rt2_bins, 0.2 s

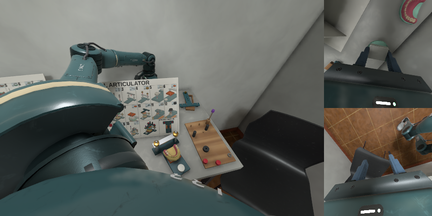R 362 -355 151, 0 0 -100, -78 63 1, 60. L 445 572 86, 0 0 -100, 14 99 0, 48. Base. Head 48 44. Camera 84 61 540, 48 53 -70, 74 -67 0

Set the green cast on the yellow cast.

0 128 128 128 128 128 128 116 128 128 164 128 128 128 166 128 128 128 128 128
